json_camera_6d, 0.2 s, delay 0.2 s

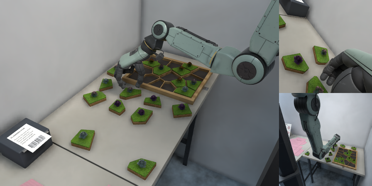R -38 -39 1079, -1 80 59, -100 -3 3, 40, tips 19 26 149, 31 86 150, 8 85 150, -13 49 79. Base. Camera 671, 2 -80 -59
{"arm": {"position": [-0.038, -0.039, 1.079], "rotation": [-0.041, 0.593, -0.804, -0.999, -0.035, 0.026], "gripper": 0.040, "thumb": [0.019, 0.026, 0.149], "index": [0.031, 0.086, 0.150], "middle": [0.008, 0.085, 0.150], "ring": [-0.013, 0.049, 0.079]}, "base": [0.000, 0.000, 0.000]}

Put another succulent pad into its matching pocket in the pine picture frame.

{"arm": {"position": [-0.039, -0.021, 1.093], "rotation": [-0.042, 0.593, -0.804, -0.999, -0.036, 0.026], "gripper": 0.040, "thumb": [0.019, 0.026, 0.149], "index": [0.031, 0.085, 0.150], "middle": [0.008, 0.085, 0.150], "ring": [-0.013, 0.049, 0.079]}, "base": [0.000, 0.000, 0.000]}
